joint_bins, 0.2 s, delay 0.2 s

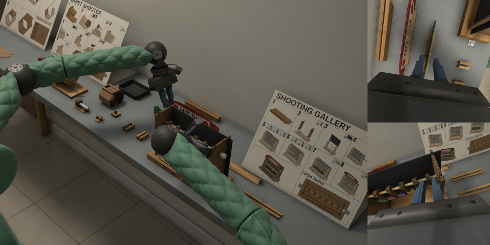R joints 92 46 -79 126 -139 95 83, 769 -157 171, 82 -14 -56, -17 -99 0, 17. L joints 97 34 -91 69 -68 83 -59, 973 183 91, -2 -37 -93, -100 5 0, 24. Torso joints 464. Base. Camera -215 -821 1124, 64 50 -58, 64 -77 4

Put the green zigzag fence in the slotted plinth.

128 139 133 136 133 124 123 75 125 127 128 128 127 125 128 55 128 128 128 128
